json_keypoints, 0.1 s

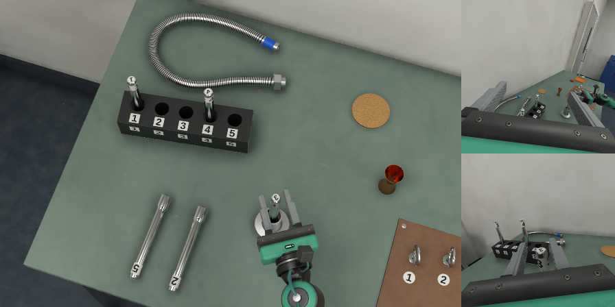R 502 -313 214, 94 34 -2, 34 -94 0, 40. L 595 215 485, 41 -91 -7, -91 -41 -3, 110. Camera 44 -288 1675, 35 5 -94, 11 -99 -1
{"right": {"points": [388.9, -354.6, 216.5, 491.2, -285.1, 213.6, 511.9, -341.7, 213.9]}, "left": {"points": [545.2, 324.2, 493.7, 535.3, 188.5, 483.2, 653.8, 241.8, 486.7]}}

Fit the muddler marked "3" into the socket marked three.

{"right": {"points": [404.0, -350.8, 197.9, 505.8, -280.4, 194.9, 527.0, -336.9, 195.2]}, "left": {"points": [545.7, 324.4, 493.4, 535.8, 188.7, 482.9, 654.3, 242.1, 486.5]}}
